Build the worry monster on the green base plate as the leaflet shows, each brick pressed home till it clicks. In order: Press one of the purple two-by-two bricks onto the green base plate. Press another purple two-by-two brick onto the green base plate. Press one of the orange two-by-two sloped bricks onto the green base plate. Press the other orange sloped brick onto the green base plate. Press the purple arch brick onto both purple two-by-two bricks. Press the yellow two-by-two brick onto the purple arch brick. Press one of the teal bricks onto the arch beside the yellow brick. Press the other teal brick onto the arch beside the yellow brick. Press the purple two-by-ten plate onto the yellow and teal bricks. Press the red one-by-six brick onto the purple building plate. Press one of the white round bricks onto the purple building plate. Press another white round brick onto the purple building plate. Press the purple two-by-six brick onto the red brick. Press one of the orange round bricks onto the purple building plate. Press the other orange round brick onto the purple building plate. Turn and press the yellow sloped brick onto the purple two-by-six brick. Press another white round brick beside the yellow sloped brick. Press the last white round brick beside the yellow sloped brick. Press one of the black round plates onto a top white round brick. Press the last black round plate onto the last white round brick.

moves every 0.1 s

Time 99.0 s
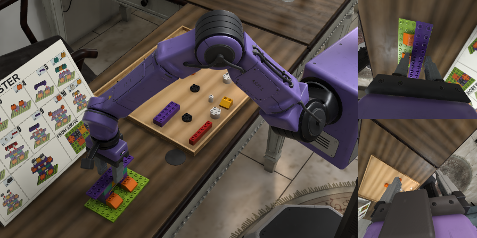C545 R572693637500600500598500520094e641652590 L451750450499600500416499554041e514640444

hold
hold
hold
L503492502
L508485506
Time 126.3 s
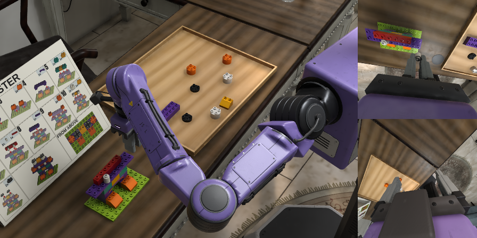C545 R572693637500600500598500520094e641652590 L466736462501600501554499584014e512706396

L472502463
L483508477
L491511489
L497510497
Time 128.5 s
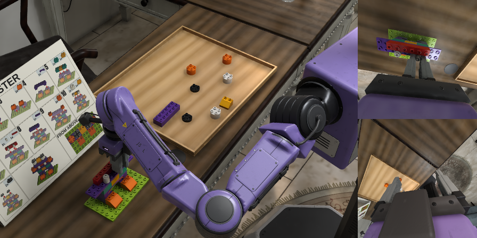C545 R572693637500600500598500520094e641652590 L458746454498600500554501584014e515713394

L500507500501500496500
L500507500500500499500
hold
L500506500
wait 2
L500504500
L500502500
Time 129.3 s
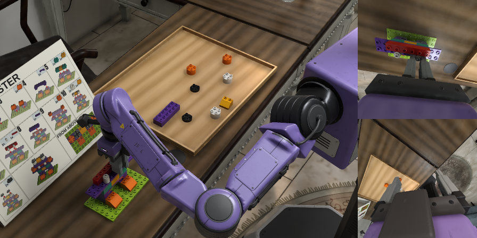C545 R572693637500600500598500520094e640652590 L458747454500600500554500584014e515712395

hold
L500502500500500500511
hold
hold
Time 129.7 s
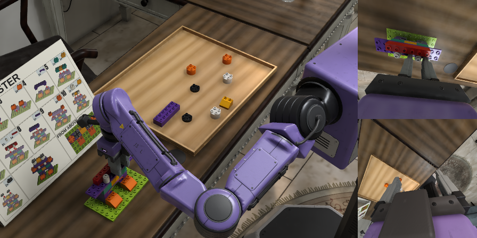C545 R572693637500600500598500520094e641652590 L458747454500600500554500584025e515712395

hold
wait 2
L500491501
L502482504500498500500
L509475519500491500500
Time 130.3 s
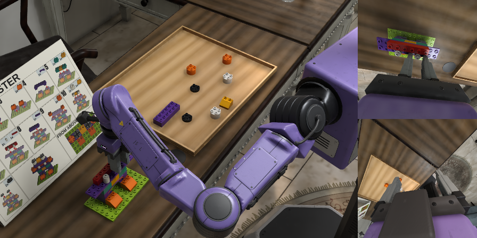C545 R572693636500600500598500520094e640652590 L458744454500600500553500585025e514711395

L517478537500482500500
L524486555500470500500
L528497563500461500516
L529506564500455499500
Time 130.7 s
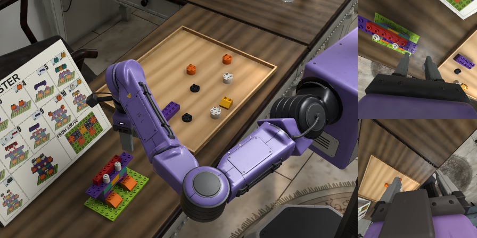C545 R572693637500600500598500520094e641652590 L466739471499600500521501598041e508700399

L528512562501452499500
L527515560501451500500
L526517560501451500500
L527519561501452500500
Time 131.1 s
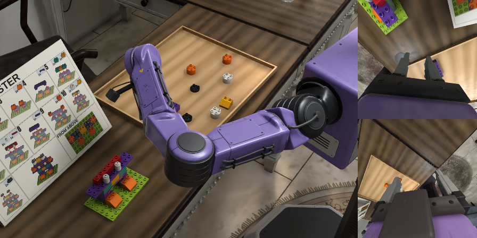C545 R572693636500600500598500520094e641652590 L474743491500600499467501594041e500686410

L528520562501452500500
L528521563501456500500
L527522561501461500500
L523521551501471500500
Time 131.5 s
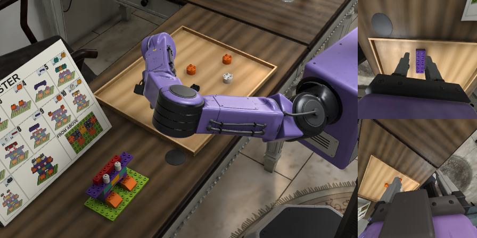C545 R572693637500600500598500520094e641652590 L482749509500600499430501571041e495673430

L517520538502480500500
L509518522502489500500
L504516510
L501512503
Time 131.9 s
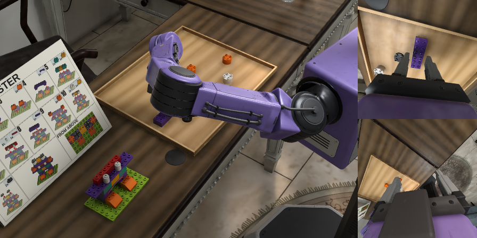C545 R572693637500600500598500520094e641652590 L487755519500600500418500557041e494670441

L500508500
hold
L499502500
hold
hold
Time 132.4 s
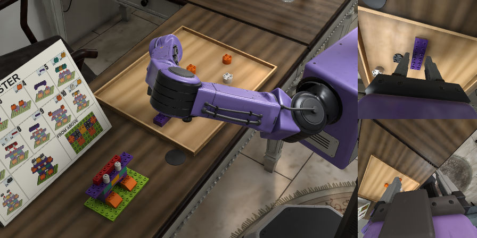C545 R572693637500600500598500520094e641652590 L487757519500600500418500557041e493670442

L500501500
hold
L500505500
L499512501
L499517501
L499518501
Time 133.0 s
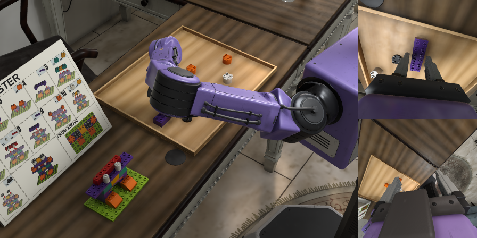C545 R572693637500600500598500520094e641652590 L487758519500600500418500557041e493671443

L499514500
L500509500
L500504500500500501460
hold
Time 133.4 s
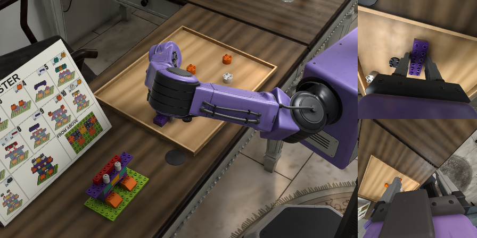C545 R572693637500600500598500520094e641652590 L486763519500600500418500557041e493672444

hold
hold
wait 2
L500491500
L499479498e503493490
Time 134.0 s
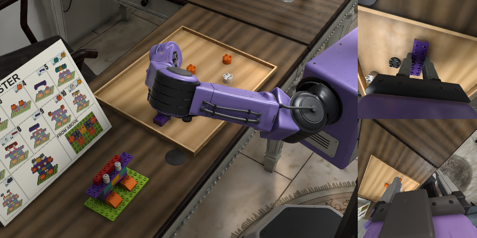C545 R572693637500600500598500520094e641652590 L486762519499600500418499557030e493672444

L494466487e505492476
L487459473e507495461
L477461455e509503446
L471465441499499499500e512513437
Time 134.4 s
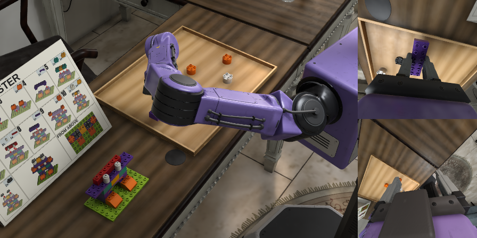C545 R572694637500600500598500520094e640653590 L484751515499600501418499557030e495671433

L467470433e515525433
L466473431
L465477430499499500500
L465481430498498500500
